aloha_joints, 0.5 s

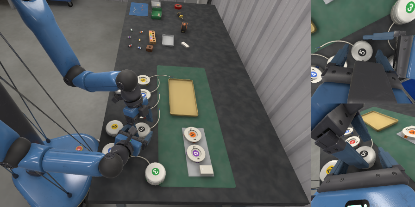R joints 0 9 93 63 -81 107, 543 -17 46, 23 89 -40, 97 -25 0, 87. L joints -24 19 103 1 -102 -3, 553 -1 58, 30 -16 -94, -46 -89 0, 85. Torso joints 650. Camera 616 -447 729, -3 65 -76, 99 14 8
[-0.420, 0.335, 1.789, 0.021, -1.775, -0.052, 0.90, -0.005, 0.154, 1.615, 1.108, -1.418, 1.860, 0.92, 0.650]

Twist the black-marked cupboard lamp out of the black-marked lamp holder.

[-0.421, 0.304, 1.740, 0.018, -1.695, -0.045, 0.90, -0.039, 0.163, 1.517, 1.115, -1.347, 1.794, 0.92, 0.651]
